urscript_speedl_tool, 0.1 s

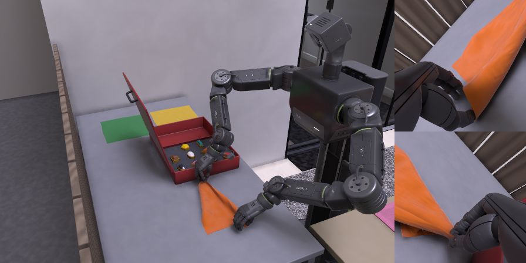R 12 903 1135, -1 100 0, -89 -1 -46, 0, tips 11 31 106, 17 41 105, 4 44 106, -11 38 102, -23 40 92. L 155 935 910, -16 99 -4, 96 17 21, 26, tips 14 -22 104, 18 -61 105, 3 -61 105, -11 -62 102, -24 -63 92. Base. Camera 951, -1 51 86, 100 2 0

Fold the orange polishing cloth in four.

speedl(in_tool([0.000, 0.000, 0.000, 0.00, 0.00, 0.00]), a=5) # right
rq_move(255) # right
set_thumb([0.000, 0.000, 0.000]) # right
set_index([0.000, 0.000, 0.000]) # right
set_middle([0.000, 0.000, 0.000]) # right
set_ring([0.000, 0.000, 0.000]) # right
set_little([0.000, 0.000, 0.000]) # right
speedl(in_tool([0.027, 0.070, -0.010, 0.00, 0.00, 0.00]), a=5) # left
rq_move(145) # left
set_thumb([-0.007, 0.021, -0.001]) # left
set_index([0.000, 0.000, 0.000]) # left
set_middle([0.000, 0.000, 0.000]) # left
set_ring([0.000, 0.000, 0.000]) # left
set_little([0.000, 0.000, 0.000]) # left
set_base([0.000, 0.000, 0.00])
